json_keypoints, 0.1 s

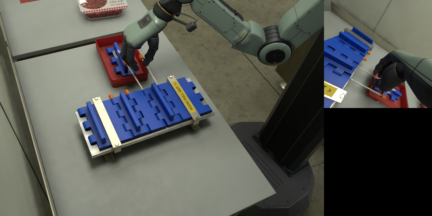R 573 -292 109, 1 1 -100, 98 -20 1, 14, tips 19 40 149, 31 73 150, 8 73 150, -13 48 79. Camera 968 328 822, -39 -48 -78, -83 55 8
{"arm": {"points": [571.7, -292.9, 229.0, 555.9, -288.6, 108.9, 589.3, -295.5, 109.1], "thumb": [19.3, 39.6, 148.6], "index": [31.1, 72.8, 149.8], "middle": [7.8, 72.8, 149.9], "ring": [-13.3, 48.3, 79.3]}}

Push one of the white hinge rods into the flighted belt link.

{"arm": {"points": [544.0, -337.3, 229.3, 527.7, -333.8, 109.2, 561.6, -339.7, 109.4], "thumb": [19.0, 39.5, 148.5], "index": [31.1, 72.5, 149.9], "middle": [7.9, 73.3, 149.8], "ring": [-13.4, 48.3, 79.4]}}
